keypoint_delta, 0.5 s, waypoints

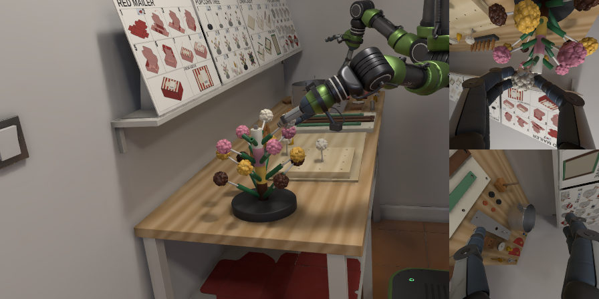R 486 199 1961, -44 52 73, -27 -86 44, 126, tips 0 -75 146, 12 74 147, -12 74 147. L 130 256 1040, -56 50 66, -74 5 -67, 30, tips 0 23 145, 12 -24 146, -12 -24 146. Base. Camera 507, -4 29 96, 99 12 0

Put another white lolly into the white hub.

R501500500i500500500m500500500 L493507503512499510489500490t500489497i500509497m500509497
